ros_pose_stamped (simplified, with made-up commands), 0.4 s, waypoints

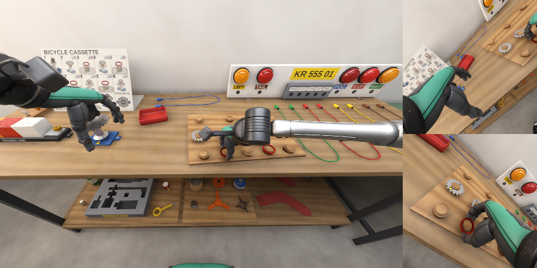R 473 -89 908, 1 -1 -100, 100 9 1, 38, tips 15 19 124, 24 73 125, 6 72 125, -10 40 61, -21 39 55. L 411 239 1056, 2 0 -100, -98 17 -1, 86, tips 15 4 124, 24 -97 125, 6 -97 125, -10 -40 66, -21 -39 59. Base. Head 0 33. Camera 158 0 1273, 74 0 -67, 0 -100 0
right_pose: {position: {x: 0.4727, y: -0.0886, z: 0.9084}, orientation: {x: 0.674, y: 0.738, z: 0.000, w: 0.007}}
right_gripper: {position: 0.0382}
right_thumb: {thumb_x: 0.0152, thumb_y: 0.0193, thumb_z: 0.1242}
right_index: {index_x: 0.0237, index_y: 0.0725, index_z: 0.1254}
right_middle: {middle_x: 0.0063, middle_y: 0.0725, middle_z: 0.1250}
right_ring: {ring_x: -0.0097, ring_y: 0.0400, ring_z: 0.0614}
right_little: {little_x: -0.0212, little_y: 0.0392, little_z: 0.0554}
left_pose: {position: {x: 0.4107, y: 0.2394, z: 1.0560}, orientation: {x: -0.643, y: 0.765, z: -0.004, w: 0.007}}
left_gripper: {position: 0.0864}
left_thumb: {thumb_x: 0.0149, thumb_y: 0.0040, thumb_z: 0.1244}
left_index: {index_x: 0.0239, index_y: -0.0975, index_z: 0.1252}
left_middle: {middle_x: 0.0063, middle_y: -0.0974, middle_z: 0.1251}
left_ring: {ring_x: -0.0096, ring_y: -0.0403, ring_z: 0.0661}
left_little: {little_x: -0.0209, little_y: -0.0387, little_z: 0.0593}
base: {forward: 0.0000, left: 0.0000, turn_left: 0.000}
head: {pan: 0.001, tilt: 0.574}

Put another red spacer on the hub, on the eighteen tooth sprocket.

right_pose: {position: {x: 0.4729, y: -0.0886, z: 0.9122}, orientation: {x: 0.674, y: 0.738, z: 0.000, w: 0.007}}
right_gripper: {position: 0.0233}
right_thumb: {thumb_x: 0.0158, thumb_y: 0.0258, thumb_z: 0.1235}
right_index: {index_x: 0.0238, index_y: 0.0688, index_z: 0.1249}
right_middle: {middle_x: 0.0063, middle_y: 0.0688, middle_z: 0.1241}
right_ring: {ring_x: -0.0097, ring_y: 0.0400, ring_z: 0.0584}
right_little: {little_x: -0.0202, little_y: 0.0402, little_z: 0.0534}
left_gripper: {position: 0.0865}
left_thumb: {thumb_x: 0.0150, thumb_y: 0.0039, thumb_z: 0.1244}
left_index: {index_x: 0.0238, index_y: -0.0979, index_z: 0.1251}
left_middle: {middle_x: 0.0062, middle_y: -0.0980, middle_z: 0.1250}
left_ring: {ring_x: -0.0097, ring_y: -0.0408, ring_z: 0.0658}
left_little: {little_x: -0.0206, little_y: -0.0386, little_z: 0.0592}
